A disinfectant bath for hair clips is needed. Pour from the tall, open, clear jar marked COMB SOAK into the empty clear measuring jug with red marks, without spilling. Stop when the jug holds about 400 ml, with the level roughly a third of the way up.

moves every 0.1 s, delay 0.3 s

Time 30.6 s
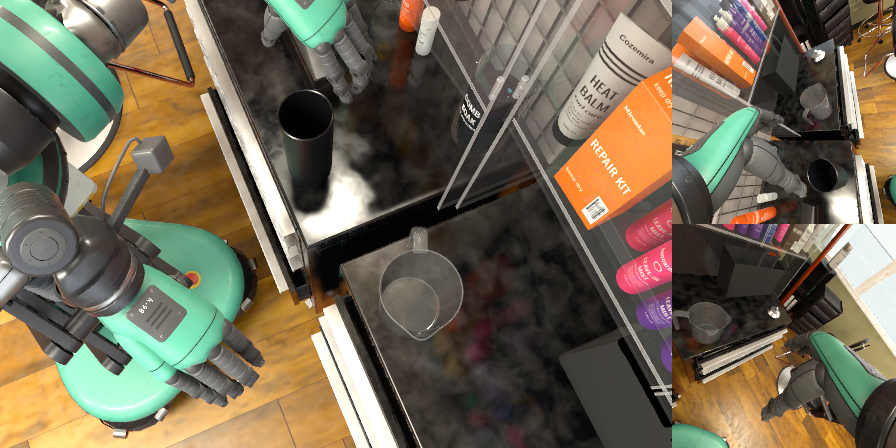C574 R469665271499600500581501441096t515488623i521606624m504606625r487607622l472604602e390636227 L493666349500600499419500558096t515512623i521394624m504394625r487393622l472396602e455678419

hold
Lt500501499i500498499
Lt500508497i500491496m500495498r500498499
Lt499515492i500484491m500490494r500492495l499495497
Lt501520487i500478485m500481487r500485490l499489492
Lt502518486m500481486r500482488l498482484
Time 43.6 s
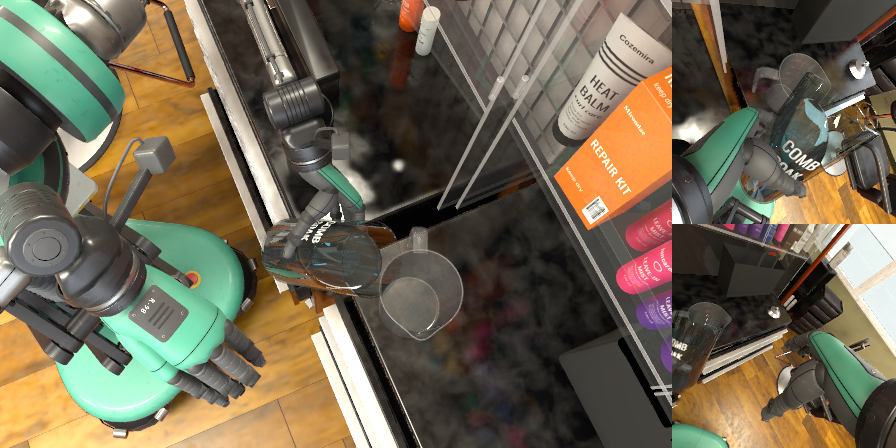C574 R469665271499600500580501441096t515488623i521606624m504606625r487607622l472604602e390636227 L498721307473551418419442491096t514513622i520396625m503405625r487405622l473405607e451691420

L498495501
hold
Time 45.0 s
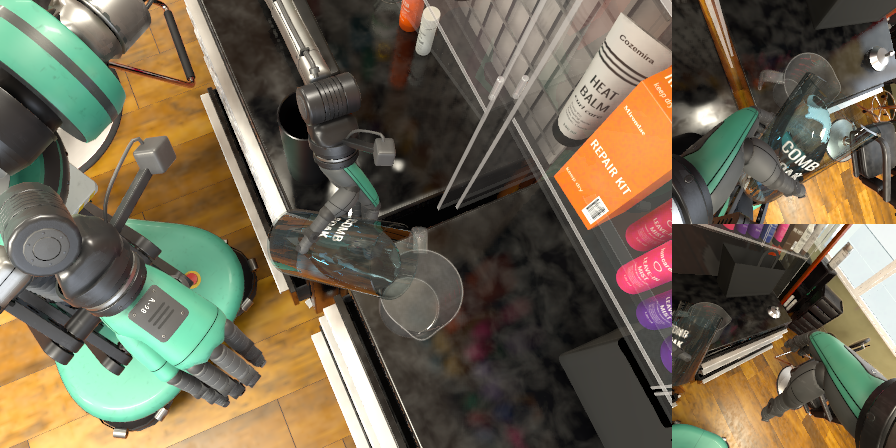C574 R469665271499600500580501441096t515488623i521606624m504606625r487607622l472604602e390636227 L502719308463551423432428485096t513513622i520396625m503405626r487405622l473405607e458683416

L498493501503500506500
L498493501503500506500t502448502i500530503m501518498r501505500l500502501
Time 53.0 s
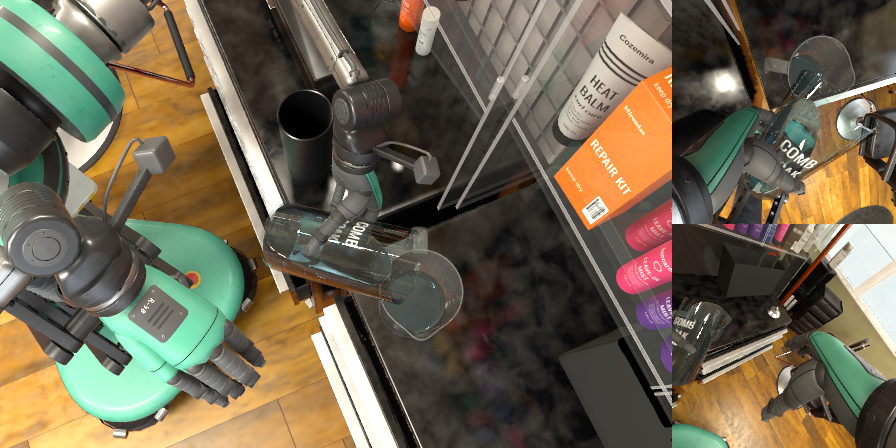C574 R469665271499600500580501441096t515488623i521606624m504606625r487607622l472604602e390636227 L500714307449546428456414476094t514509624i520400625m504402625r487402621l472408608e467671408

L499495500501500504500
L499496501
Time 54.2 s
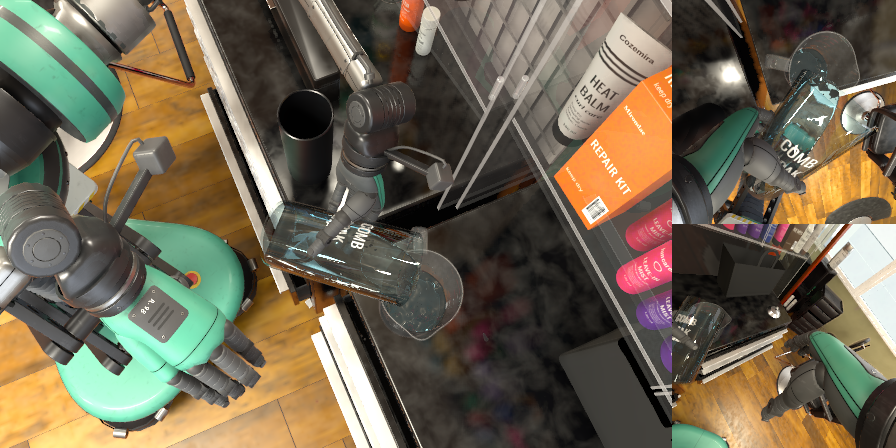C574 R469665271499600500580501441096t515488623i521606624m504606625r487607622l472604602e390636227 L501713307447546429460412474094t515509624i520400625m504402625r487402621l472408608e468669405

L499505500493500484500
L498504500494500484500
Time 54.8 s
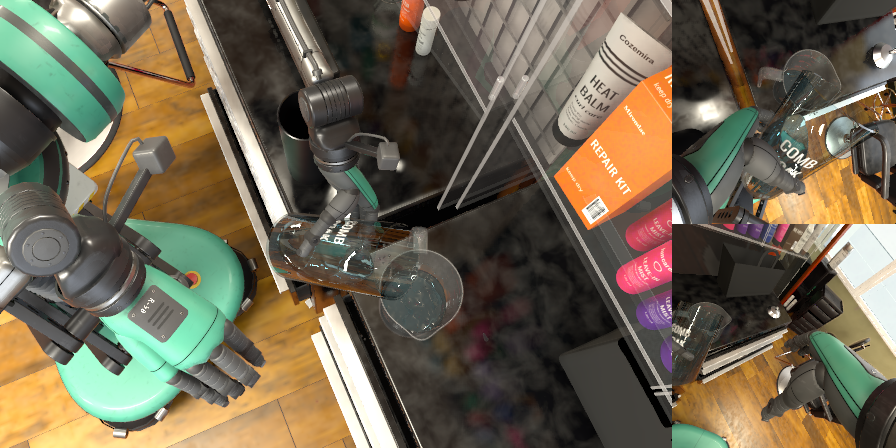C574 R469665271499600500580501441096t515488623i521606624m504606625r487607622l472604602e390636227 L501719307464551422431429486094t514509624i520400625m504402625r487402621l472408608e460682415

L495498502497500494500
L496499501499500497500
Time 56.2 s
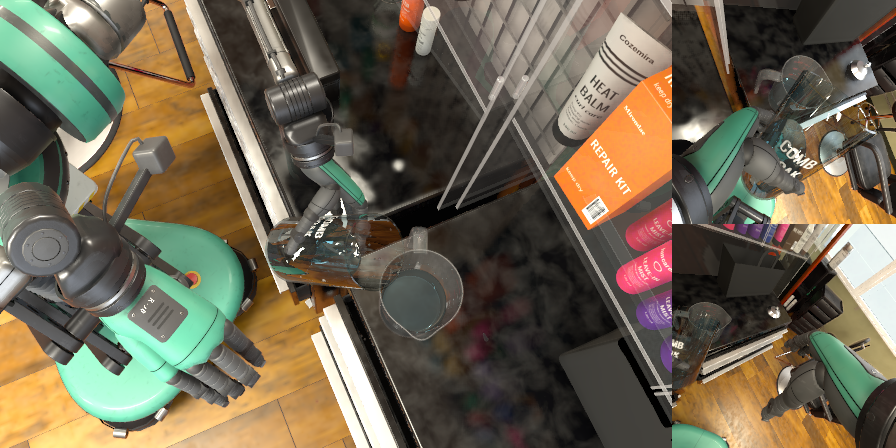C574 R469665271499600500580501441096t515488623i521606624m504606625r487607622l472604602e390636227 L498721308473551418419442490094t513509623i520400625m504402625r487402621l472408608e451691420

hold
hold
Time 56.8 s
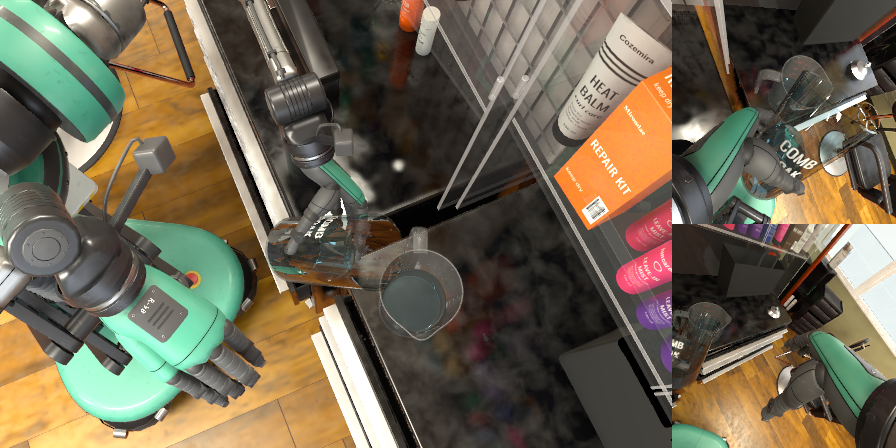C574 R469665271499600500580501441096t515488623i521606624m504606625r487607622l472604602e390636227 L498721308473551418419442490094t513509623i520400625m504402625r487402621l472408608e451691420

hold
hold
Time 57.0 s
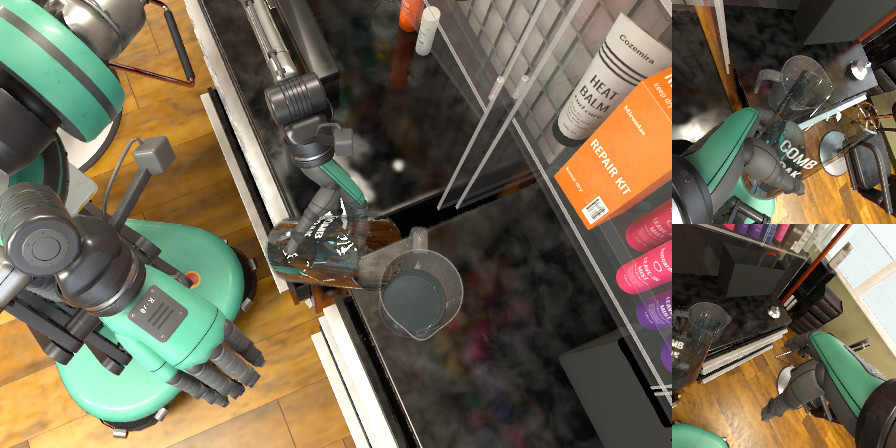C574 R469665271499600500580501441096t515488623i521606624m504606625r487607622l472604602e390636227 L498721308473551418419442490094t513509623i520400625m504402625r487402621l472408608e451691420

L502495503500499499500
L506493506500498497500
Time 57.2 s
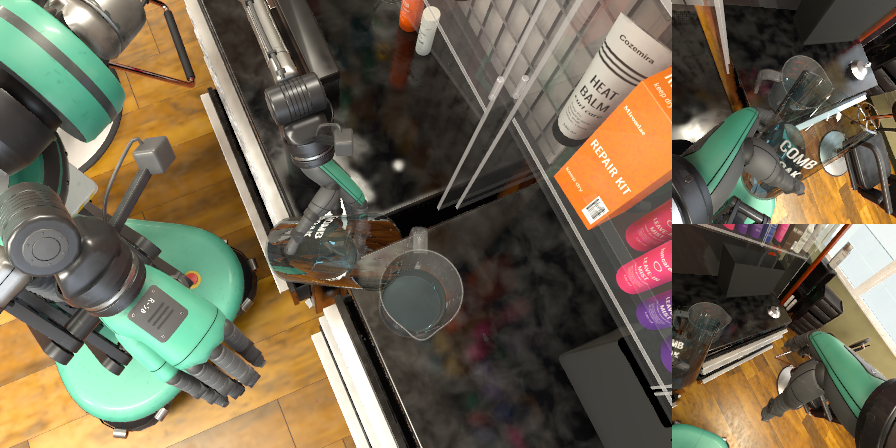C574 R469665271499600500580501441096t515488623i521606624m504606625r487607622l472604602e390636227 L498721308473551418419442490094t513509623i520400625m504402625r487402621l472408608e451691420

L512490512501496495500
L518488519502495493500
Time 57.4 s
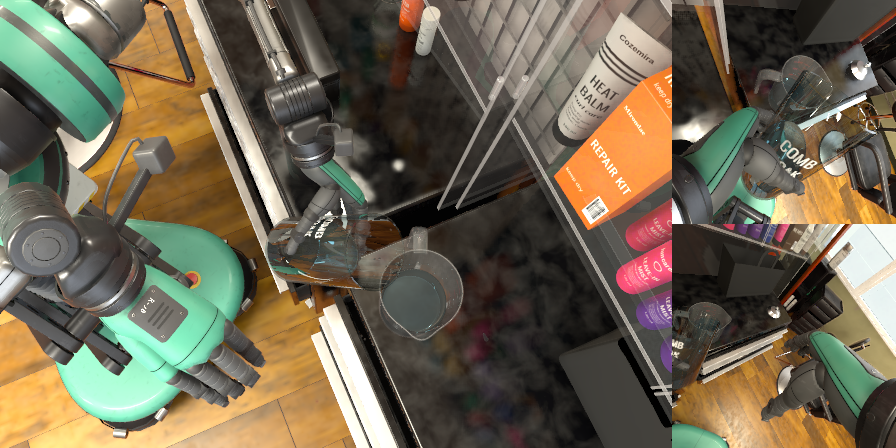C574 R469665271499600500580501441096t515488623i521606624m504606625r487607622l472604602e390636227 L499721308474551418419442490094t513509623i520400625m504402625r487402621l472408608e451691420

L523486527501493490500
L526486534500492487500
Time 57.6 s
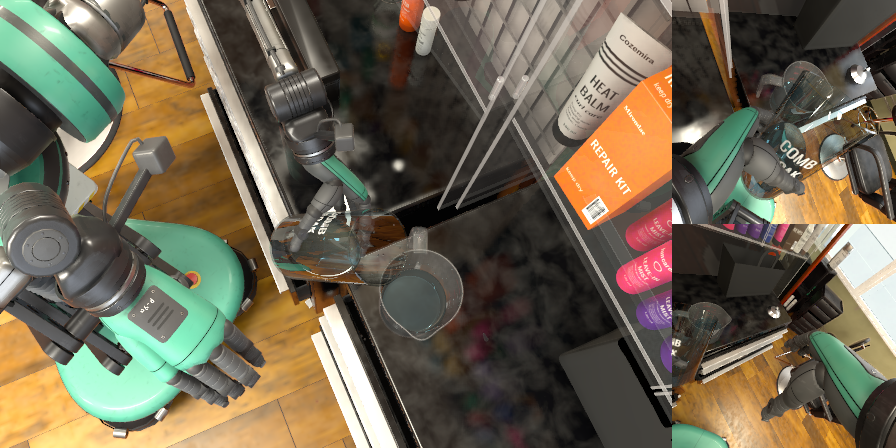C574 R469665271499600500580501441096t515488623i521606624m504606625r487607622l472604602e390636227 L502719311478553418417445487094t513509623i520400625m504402625r487402621l472408608e449692421

L526488539500491486500e472519508
L524490541499491485500e469518507
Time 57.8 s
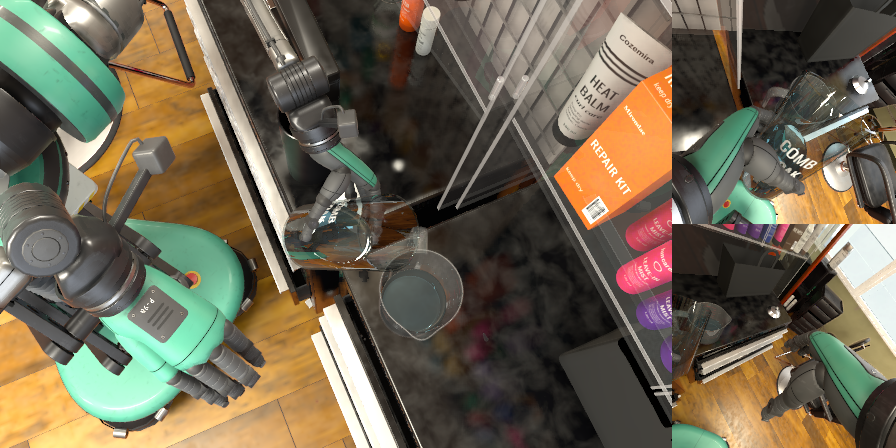C574 R469665271499600500580501441096t515488623i521606624m504606625r487607622l472604602e390636227 L505717314483554418415450484094t513509623i520400625m504402625r487402621l472408608e448693421

L521493541498492485500e465520506
L518495541497492485500e464522502
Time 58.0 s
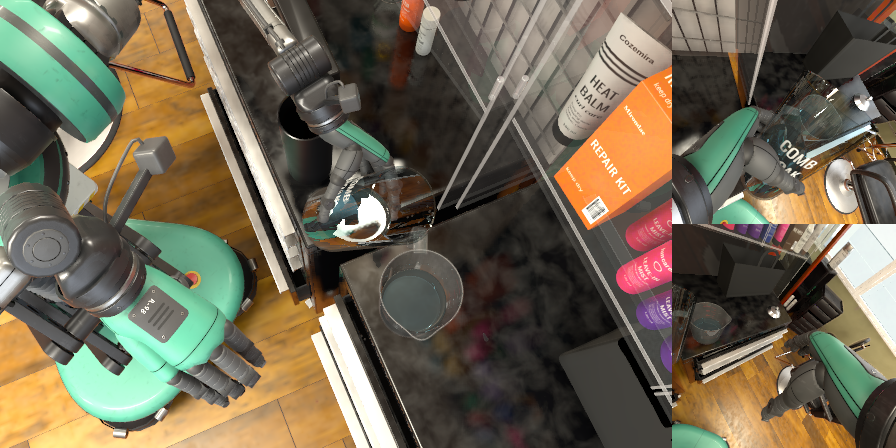C574 R469665271499600500580501441096t515488623i521606624m504606625r487607622l472604602e390636227 L512715322494555417412459478094t513510623i520400625m504402625r487402621l472408608e443698423

L516497540497491485500e464521500
L514498538496491485500e466518498
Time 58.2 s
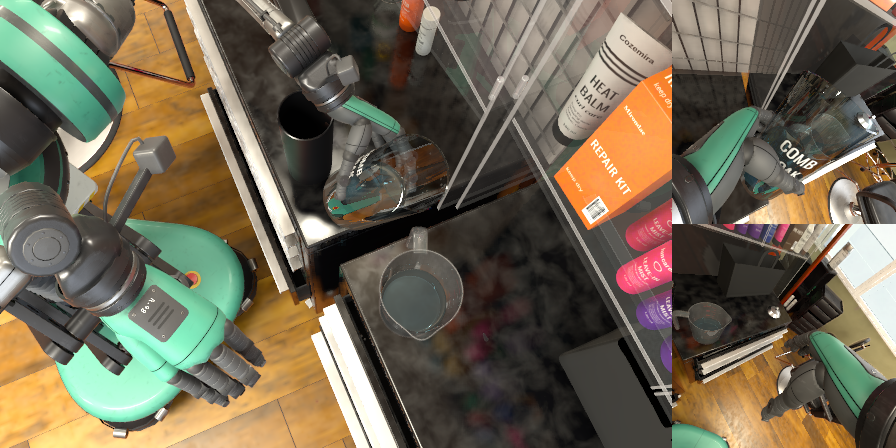C574 R469665271499600500580501441096t515488623i521606624m504606625r487607622l472604602e390636227 L518714332506555416409469473094t513510623i520400625m504402625r487402621l472408608e436702424

L513499538496491485500e468517496
L512501539496490486500e471518493
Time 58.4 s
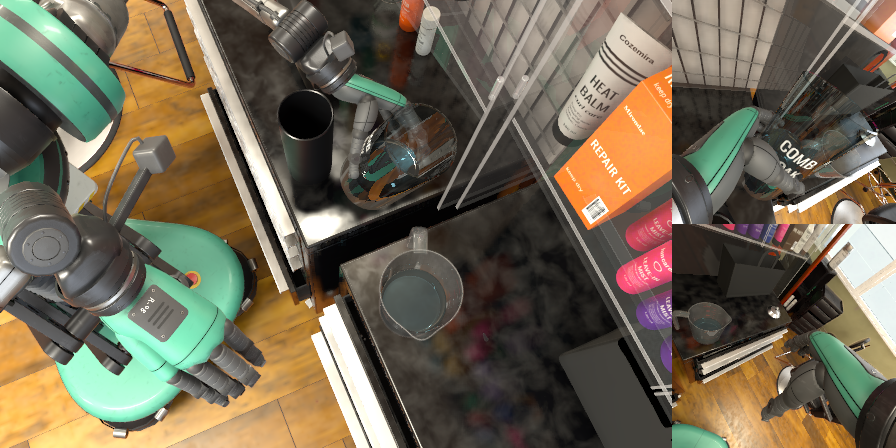C574 R469665271499600500580501441096t515488623i521606624m504606625r487607622l472604602e390636227 L522713341518551416408479468094t512510623i520400625m504402625r487402621l472408608e428707425

L513504542497488490500e477518491
L515505544497486493500e484515491
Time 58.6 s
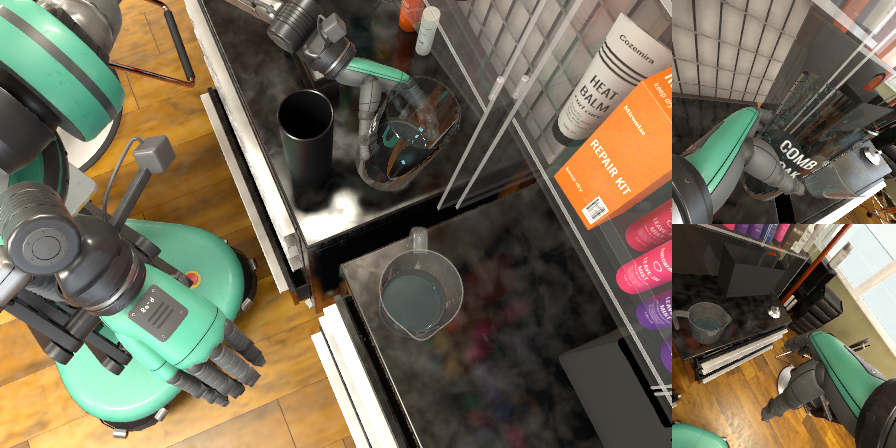C574 R469665271499600500580501441096t515488623i521606624m504606625r487607622l472604602e390636227 L526713349529546416408488462094t512510623i520400625m504402625r487402621l472408608e421711424

L518507545498485496500e493515490
L521509542500484499500t505450501r501507501e502517489
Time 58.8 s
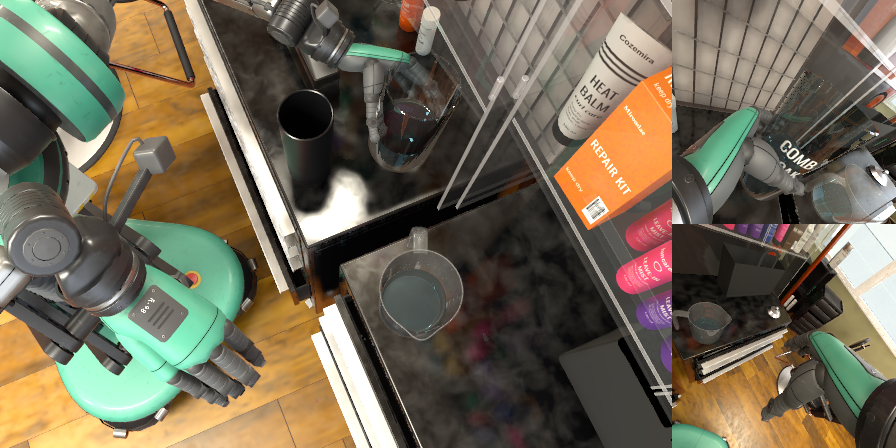C574 R469665271499600500580501441096t515488623i521606624m504606625r487607622l472604602e390636227 L529715358540541418411496455094t512510623i520401625m504402625r487402621l472408608e414714423

L524510531500484500500e512521485
L527510520500484500500e519525480
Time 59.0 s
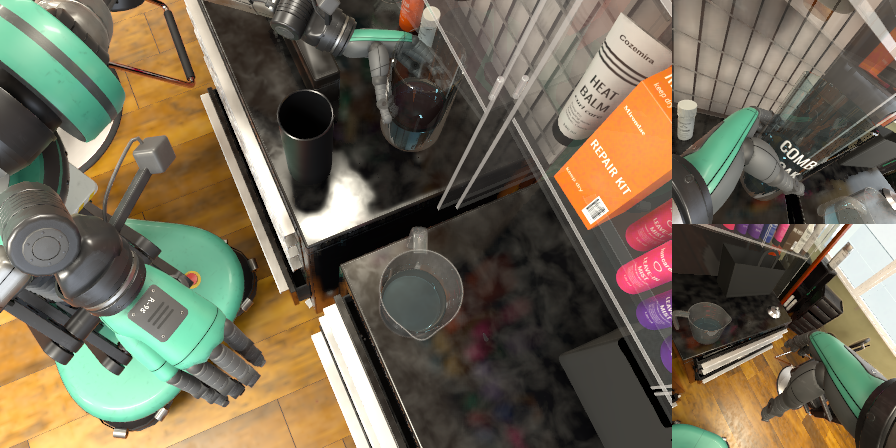C574 R469665271499600500580501441096t515488623i521606624m504606625r487607622l472604602e390636227 L535717371553537423418499443094t512510623i520401625m504402625r487402621l472408608e410720419

L526510507500485500500e523526476
L523509498500487500500
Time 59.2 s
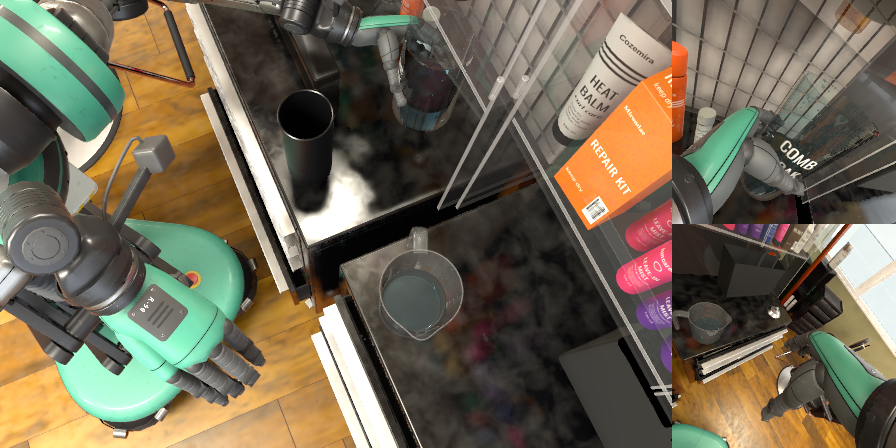C574 R469665271499600500580501441096t515488623i521606624m504606625r487607622l472604602e390636227 L539719378559537429423499436094t512510623i520401625m504402625r487402621l472408608e411721418

L519508493500490500500
L516507491501492500500
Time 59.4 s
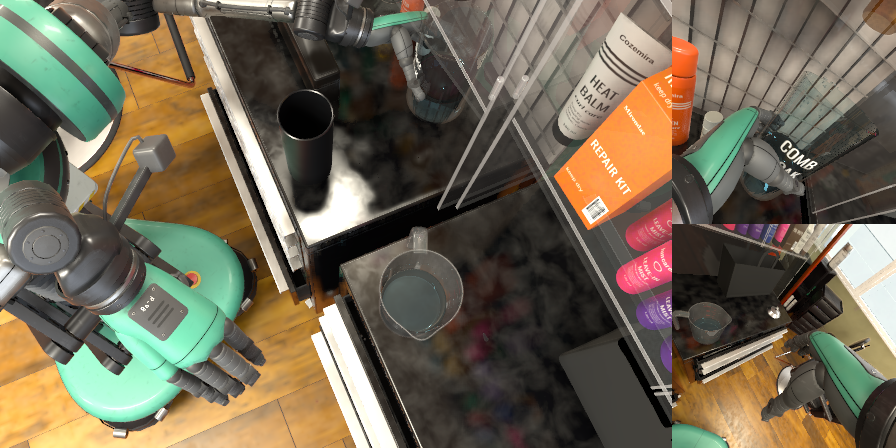C574 R469665272499600500580501441096t515488623i521606624m504606625r487607622l472604602e390636227 L545723382567537436431499427094t512510623i520401625m504402625r487402621l472408608e415727414

L512507490501494500500
L510506490500495500500
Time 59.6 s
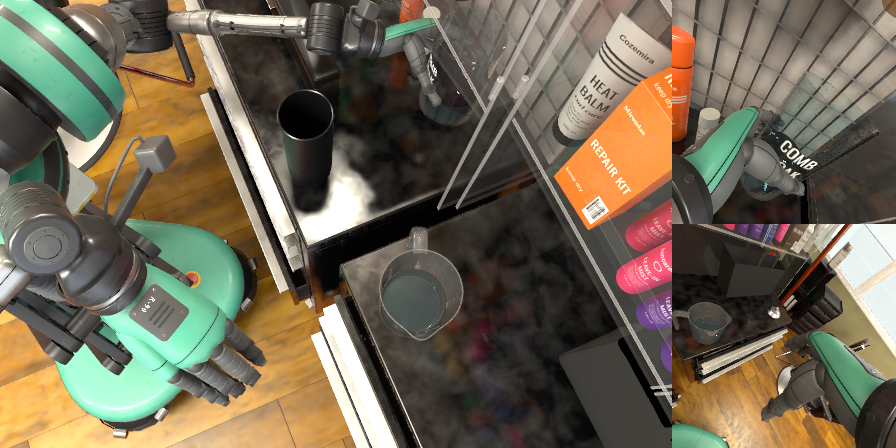C574 R469665271499600500580501441096t515488623i521606624m504606625r487607622l472604602e390636227 L552726381573537443439498421094t512510623i520401625m504402625r487402621l472408608e422734406

L508505491500496500500
L506506493500497500500
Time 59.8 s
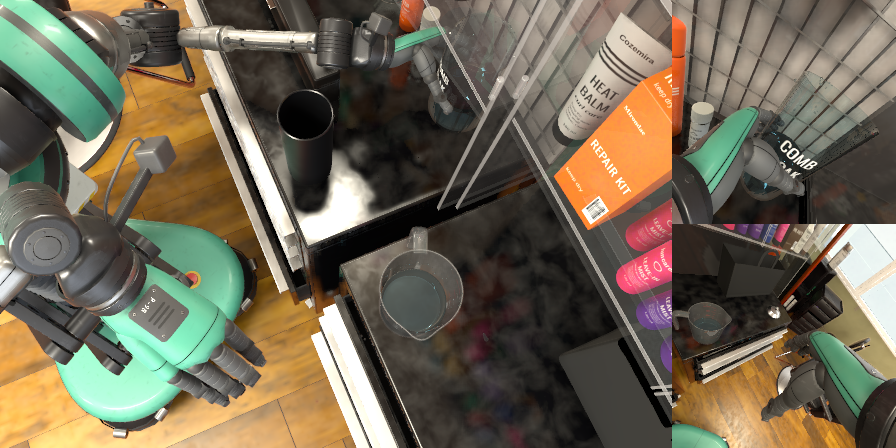C574 R469665271499600500580501441096t515488623i521606624m504606625r487607622l472604602e390636227 L555729379576538447443499418094t512510623i520401625m504402625r487402621l472408608e425737402

L504506494500498499500
L504505495500498499500
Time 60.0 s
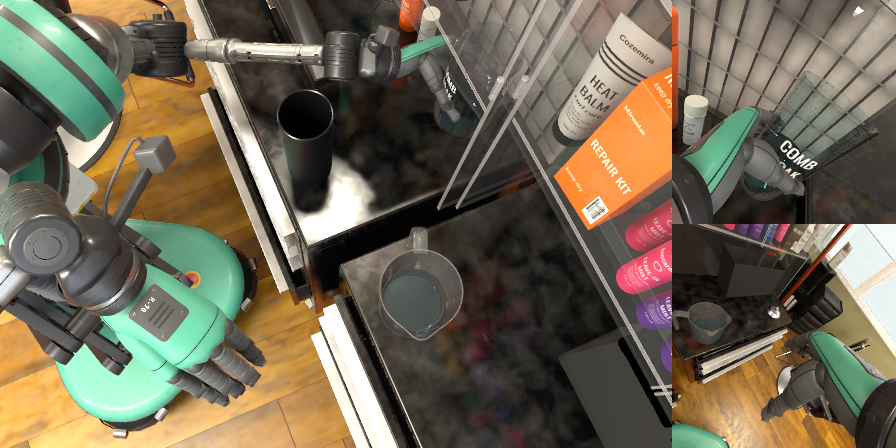C574 R469665271499600500580501441096t515488623i521606624m504606625r487607622l472604602e390636227 L557730377577538449445499416094t512510623i520401625m504402625r487402621l472408608e426738400

L503505495500498500500t506450501r500507501l499501500
L501505496
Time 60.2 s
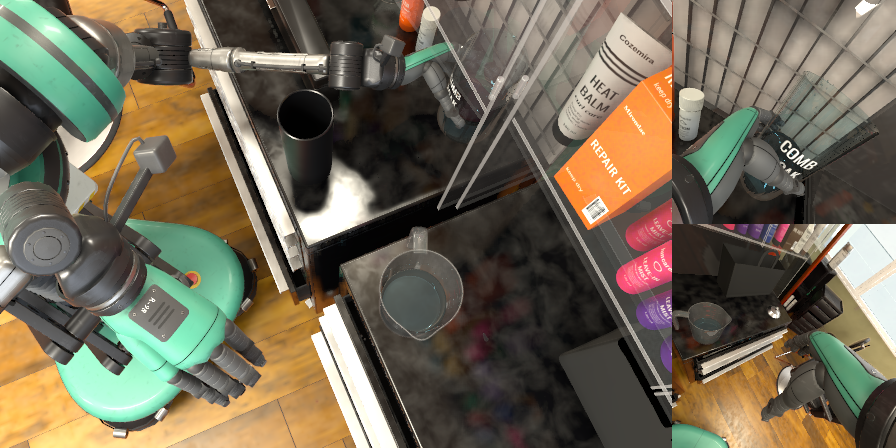C574 R469665271499600500580501441096t515488623i521606624m504606625r487607622l472604602e390636227 L558733376578538451447499415094t512510623i520401625m504402625r487402621l472408608e428740397

L500506498500499500500
L499506499e498502498
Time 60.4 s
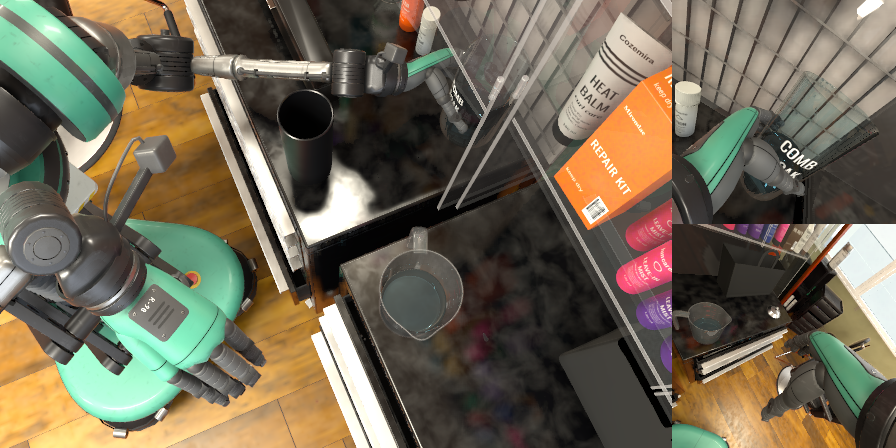C574 R469665271499600500580501441096t515488623i521606624m504606625r487607622l472604602e390636227 L560734375579538452448499414094t512510623i520401625m504402625r487402621l472408608e428741394

L498505500e498501500
L498503500e498501500
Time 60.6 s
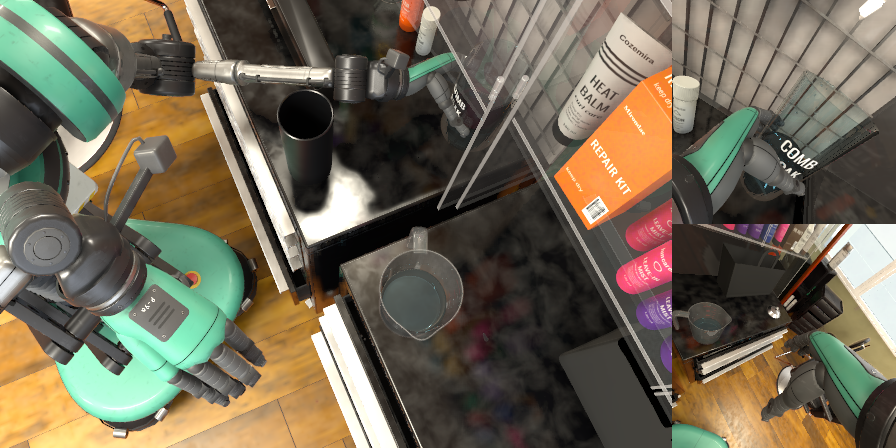C574 R469665271499600500580501441096t515488623i521606624m504606625r487607622l472604602e390636227 L560736374579538452449499414094t513510623i520401625m504402625r487402621l472408608e429742393

L498501500e499500499
Le499500500
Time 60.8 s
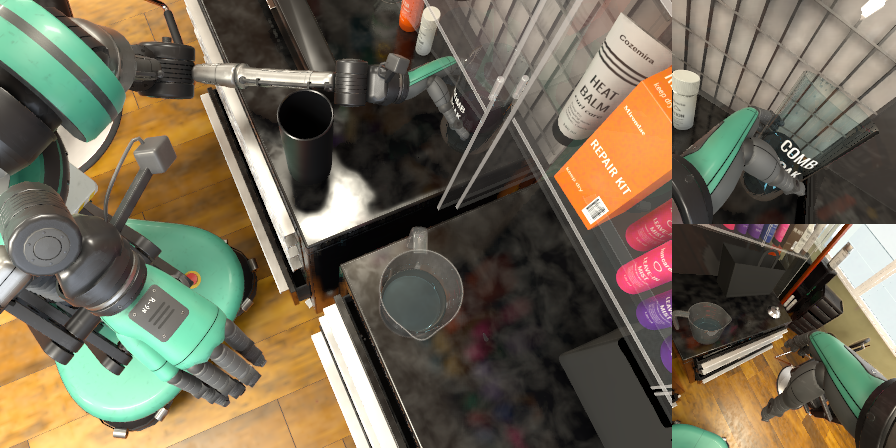C574 R469665271499600500580501441096t515488623i521606624m504606625r487607622l472604602e390636227 L560739374580538453449499414094t513510623i520401625m504402625r487402621l471408608e428743392

hold
hold
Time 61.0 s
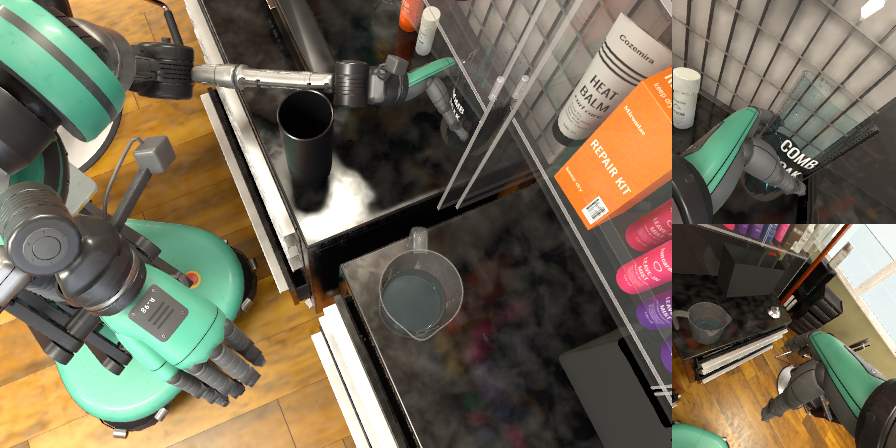C574 R469665271499600500580501441096t515488623i521606624m504606625r487607622l472604602e390636227 L560739374580537453449499414094t514510623i520401625m504402625r487402621l471409608e428743391

L499498500500500500500t502449501l501500500
hold
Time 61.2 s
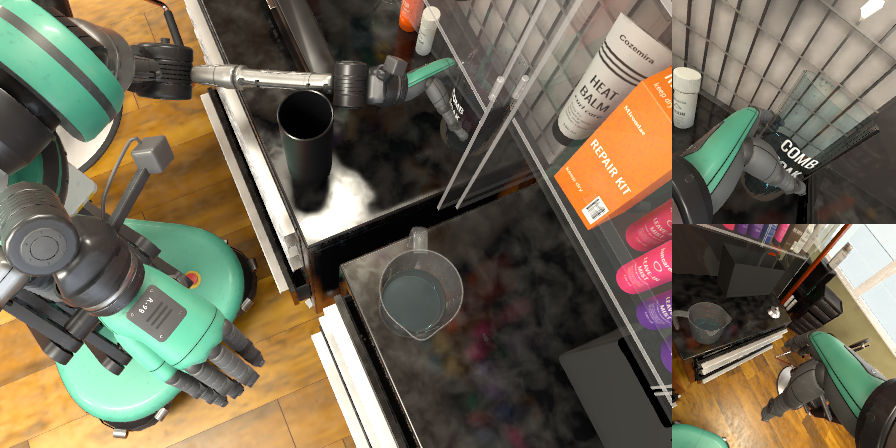C574 R469665271499600500580501441096t515488623i521606624m504606625r487607622l472604602e390636227 L560739374580537453449499414094t514510623i520401625m504402625r487402621l471409608e428743391

hold
hold
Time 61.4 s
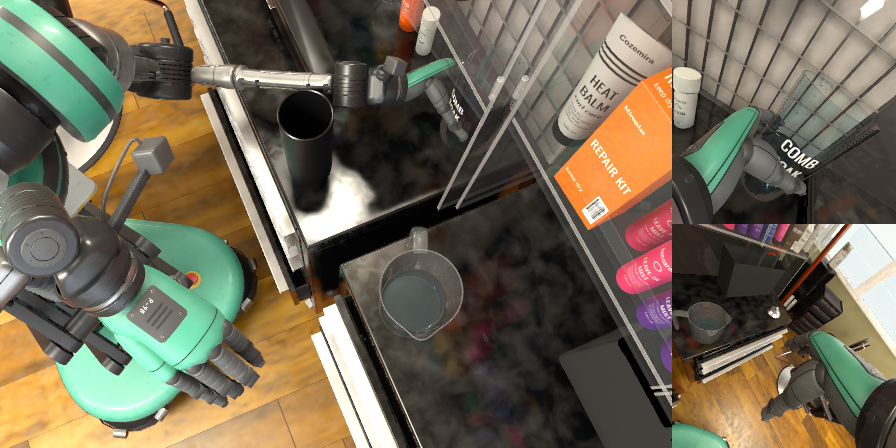C574 R469665271499600500580501441096t515488623i521606624m504606625r487607622l472604602e390636227 L560739374580538453449500414094t515510623i520401625m504402625r487402621l471409608e428743391

L500500500t501457502i500522502m500517499r500505501l500501501
Lt500482503i500509501m500507500r500502500l500500501
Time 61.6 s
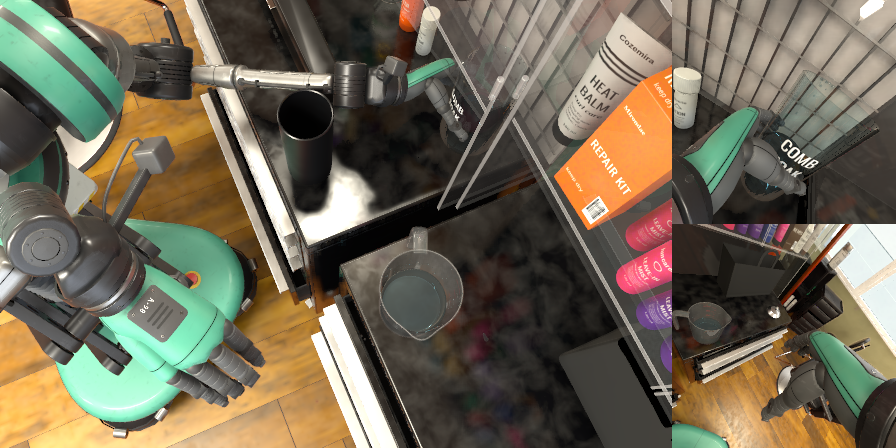C574 R469665271499600500580501441096t515488623i521606624m504606625r487607622l472604602e390636227 L560739374580538453449500414094t514510623i520401625m504402625r487403621l472409608e428743391

Lt500501500i500499500m500499500r500499500
Lt500501499i500498500l500499499
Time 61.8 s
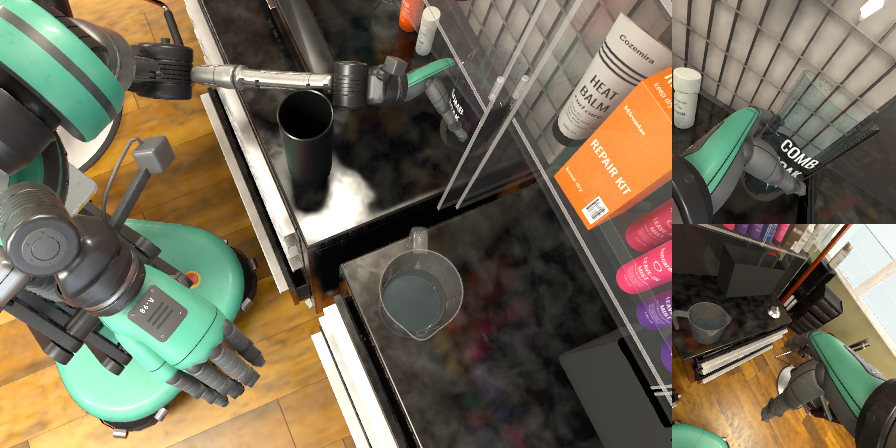C574 R469665271499600500580501441096t515488623i521606624m504606625r487607622l472604602e390636227 L560739374580538453449500414094t514510623i520401625m504402625r487402621l472408608e428743391

Lt500501499m500498500r500498500l500497499
Lt500500499i500499500m500498500r500497500
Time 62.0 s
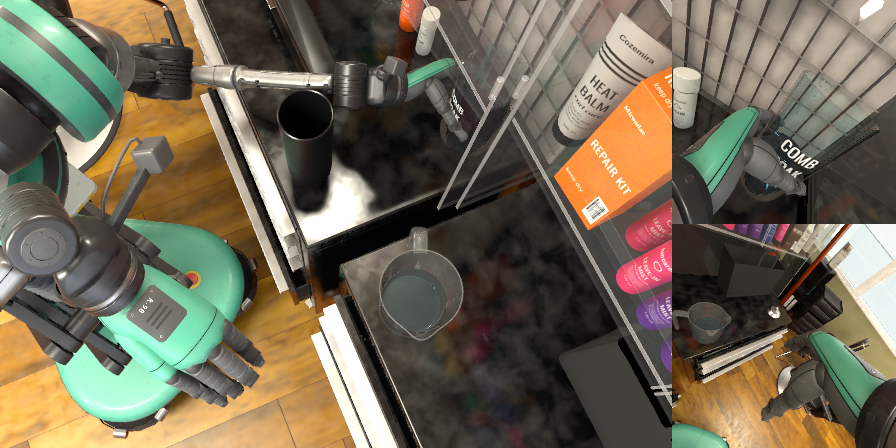C574 R469665271499600500580501441096t515488623i521606624m504606625r487607622l472604602e390636227 L560739374580538453449500414095t514511623i520401625m504402625r487402621l472409608e428743391

Lt500504497i500498500m500495500r500495500l500494498
Lt500510494i500486494m500485495r500485495l500491496
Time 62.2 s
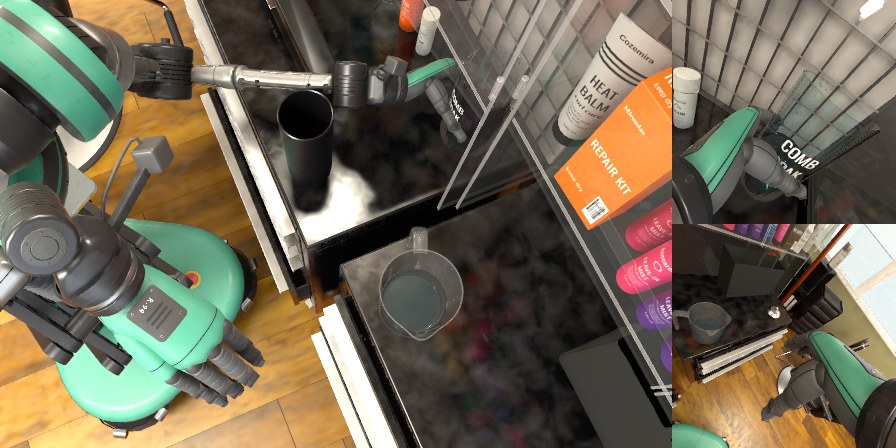C574 R469665271499600500580501441096t515488623i521606624m504606625r487607622l472604602e390636227 L560739374580538453449500414096t514514622i520398625m504401625r487401621l473410609e428743391

Lt499516492i500481489m500484493r500480491l499481489
Lt497512494i501483489m500485493l499478485
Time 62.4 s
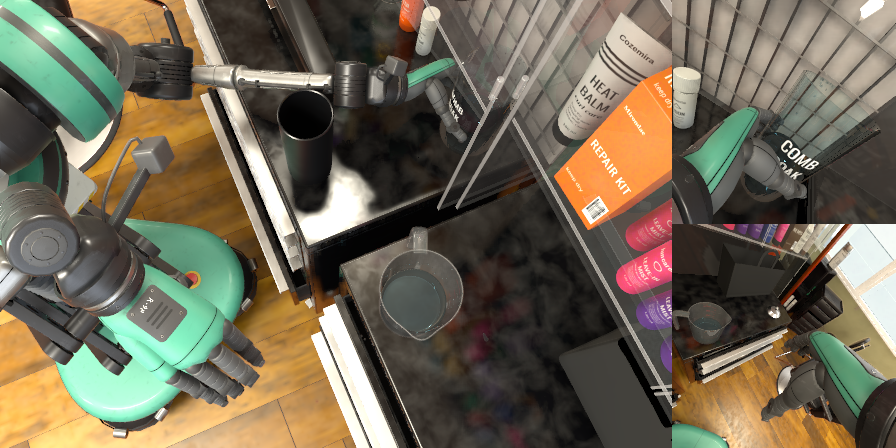C574 R469665271499600500580501441096t515488623i521606624m504606625r487607622l472604602e390636227 L560739374580538453449499414096t514514622i520397625m504400625r487399621l473407608e428743391

Lt501506496i501493494m500491495l499484488
Lt502499500i500500499
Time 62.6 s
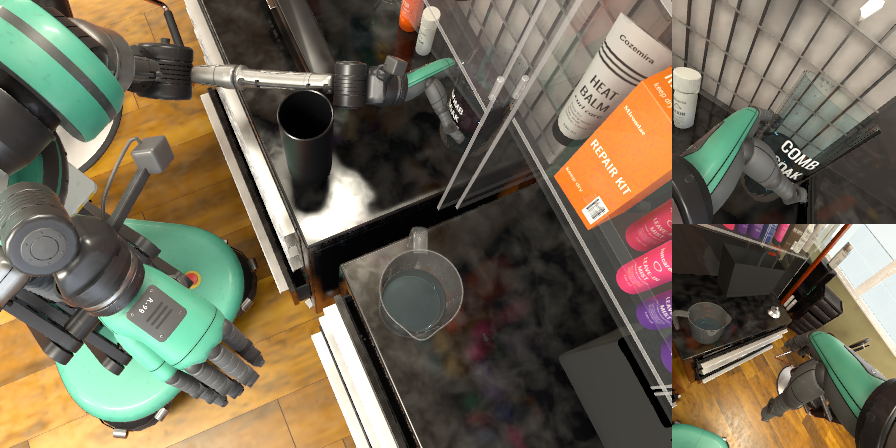C574 R469665271499600500580501441096t515488623i521606624m504606625r487607622l472604602e390636227 L560739374580537453449499414096t514523617i520386620m504388621r487387617l473399604e428743391

Lt502497501
Li500501501
